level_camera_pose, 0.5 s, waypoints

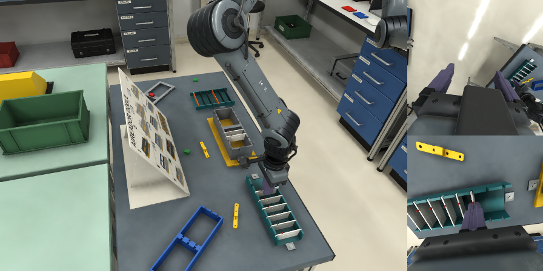R 210 741 563, 0 100 0, -26 0 97, 2. L 588 477 587, 0 100 0, -83 0 -55, 94. Base. Camera 1631, 1 67 74, 100 -1 0
R552685391500600500474500597002 L647619397500600500417500445094 B500500500

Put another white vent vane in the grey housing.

R550673397499600500474500597000
